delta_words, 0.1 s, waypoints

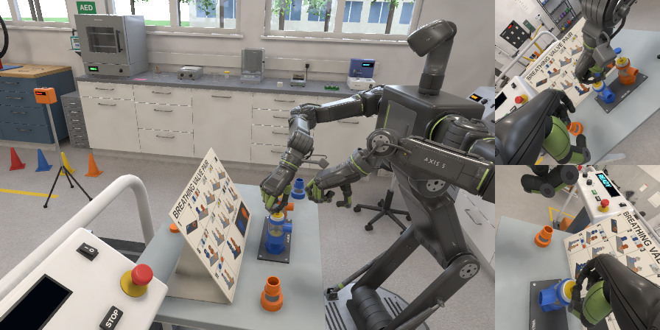R 103 546 828, -1 100 0, -72 -1 -70, 2, tips 18 34 107, 19 58 108, 6 45 65, -10 42 58, -22 41 52. L 220 449 715, 0 100 -1, 95 -1 -31, 27, tips 16 -18 106, 17 -76 107, 6 -44 74, -10 -40 66, -22 -39 60. Base. Camera 692, 1 43 90, 100 -3 0

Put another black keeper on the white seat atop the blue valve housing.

R right 0 open 1t500499500i500501500m500500500r500500500l500500500 L right 0 tipaway 0i500500500m500500500r500501500l500500500 B501500500
